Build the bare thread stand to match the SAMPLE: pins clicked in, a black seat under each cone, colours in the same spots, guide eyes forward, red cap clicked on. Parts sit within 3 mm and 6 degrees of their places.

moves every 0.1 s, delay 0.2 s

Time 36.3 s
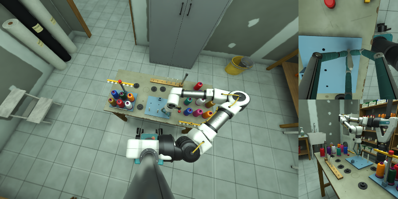C569 R541745313498600496436496423006t500493698i509506699m492506698e623639302

R499499499t500506498i489494496m511496496
R499500499t500499500i500499500m501500500
Ri501500500m499500500
R499498499t500498500i501501500m499501500
R499492499t500498500i501501500m498501500e503496495
R499484499t500497500i502501500m498501500e506491492
R499471499t500494500i504502500m496502500e508486488
R499461499t500494500i503501500e509484485
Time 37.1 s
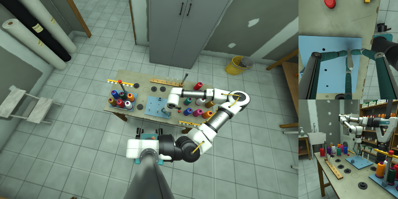C569 R541744313498600496436495423012t500490699i512508699m489507699e623637301

R499457499e509484484
R499458501e507484485
R500465510
R500474521
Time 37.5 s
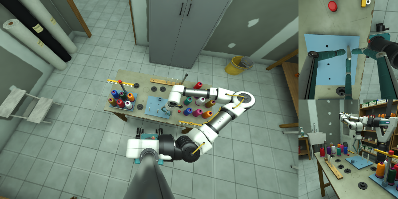C569 R541732313498600496436496423021t500483699i515509699m486509699e625632297

R502484538501500499500t500499500
R503492551
R504495560502500499500e490499512
R504497563e489500514
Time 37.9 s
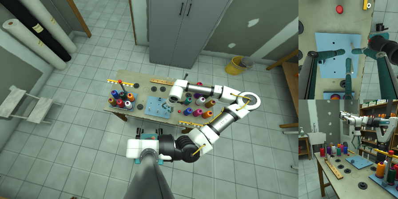C569 R542724322498600496436496423022t500483699i515509699m486509699e624630298

R504497565502500499500e487499516
R504498565m499500500e485502518
R505497565502500499500e483502519
R505497565e482505520
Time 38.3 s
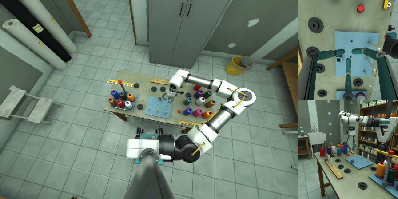C569 R544723344499600497436497423022t500482699i515509699m486509699e618629304

R504497565e479503521
R504498565502500500500e477505522
R504497565e476507522
R505497564
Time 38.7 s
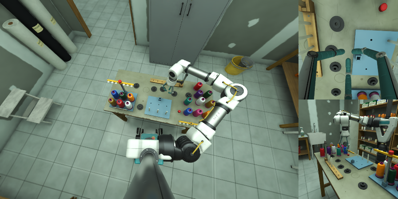C569 R546723366500600498436498423023t500482699i515509699m485509699e610630312

R505497560502501499500
R504498556
R503500546
R502503536
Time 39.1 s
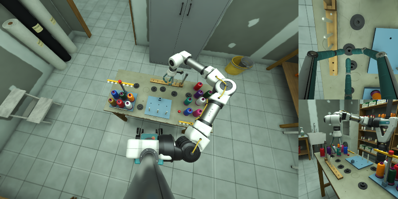C569 R548722388500600499436499423023t500482699i515509699m485509699e600633320

R501505524
R500506513
R499505505
hold
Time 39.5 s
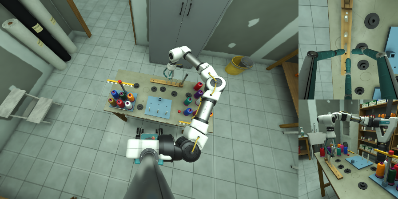C569 R549724400500600499436499423023t500482699i515509699m485509699e594637324

hold
R499499499
hold
hold
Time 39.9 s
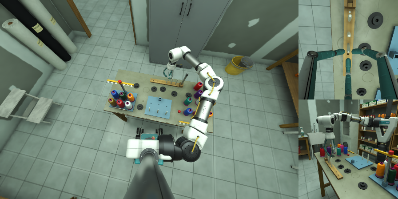C569 R549725401500600500436500423023t500482699i515509699m485509699e594637325

R499505499
R499514499
R499528498500499500500
R499537498
R498540498
R499536499
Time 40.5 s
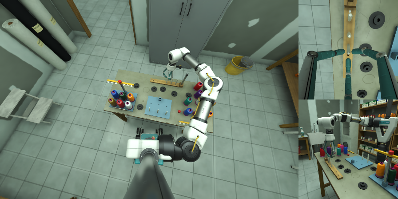C569 R549731401500600500436500423023t500482699i515509699m485509699e594641325

R498527499
R499518499t500501500i498499500m502499500
R499510499t500503500i496498500m503498500
Rm503498500
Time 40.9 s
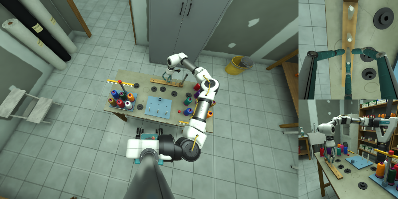C569 R549743401500600500436500423023t500482699i515509699m485509699e593647326

R499501499t500503500i496498500m503498500
Rt500503500i496498500m503498500
Ri496498500m503498500
Rt500503500i496497500m503498500
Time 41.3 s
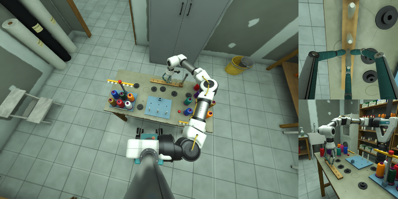C569 R549745401500600500436500423014t500486699i511506699m489506699e593647326

Rt500503501i500499500m504498500
Rt500502499i496497498m504498498
R499495499t500506497i490494495m509495496
R499488499t500509496i486492494m512493494
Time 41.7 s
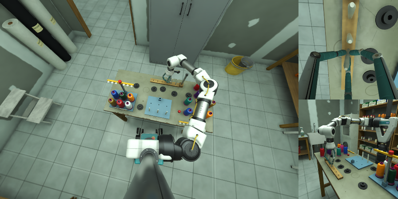C569 R549745401500600500436500423010t500488700i509505700m491505700e593647326

R496482495t500507498i489494496m509495497
R492478488m509495497e505486496
R484480477t500507498e508485494
R475485465m510494496e509483493
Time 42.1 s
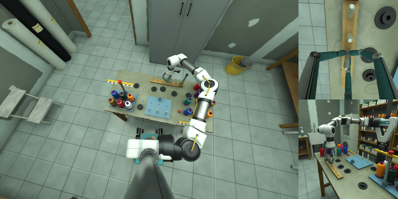C569 R549741400500600500436500423008t500488699i507504699m491505699e594645326

R467491455
R462494449m510493496
R460495447t500508497
R460494446i489494495m511493495
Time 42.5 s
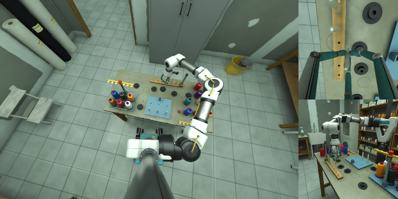C569 R540737389500600500436500423008t500488699i507504699m491505699e597639324

R460495446t500509497
R460495446
R459495446
R459495446e488488504
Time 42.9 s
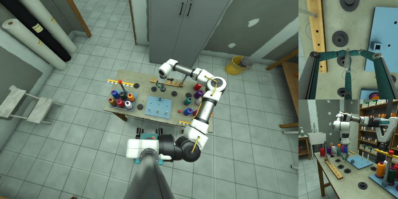C569 R527736371500600501436501423007t500489698i507504699m491505699e596635323

R461495447
R464496450
R469498456
R474501465
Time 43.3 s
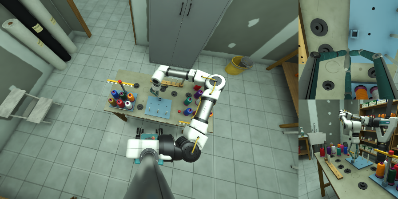C569 R513734353500600501436501423007t500489698i507505699m491505699e591630325

R481504474
R488506484
R493506491
hold
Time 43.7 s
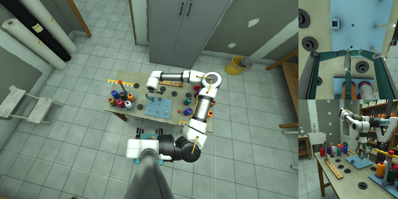C569 R505735342500600500436500423007t500489698i507505699m491505699e586630327

hold
hold
hold
R501505499501500501500
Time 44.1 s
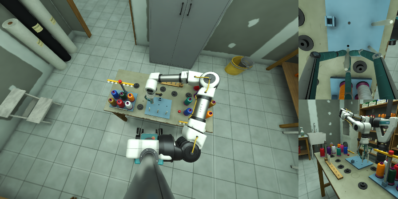C569 R504736341500600500436500423007t500489698i507505699m491505699e585631328

R503511498503500502500
R503515497503500503500i490493496m510492495
R503516497503500502500
R501514497
R500511498
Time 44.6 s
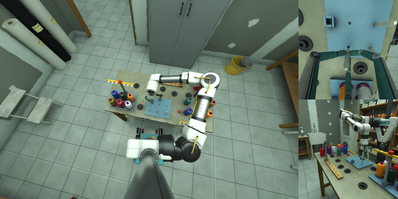C569 R505741341497600503436501423007t500488698i507504699m491504699e588633327

R499506499
hold
Rt500510497i488492495m512491495
Rt500511496i487492494m513491494
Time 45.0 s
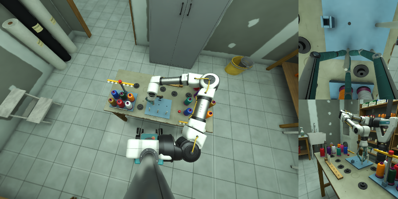C569 R506743340497600504436501423007t500488698i507504699m491504698e587634328

hold
hold
R499504499t500514495i484490493m517489492
R499508499m518488492
R499510499i483489493
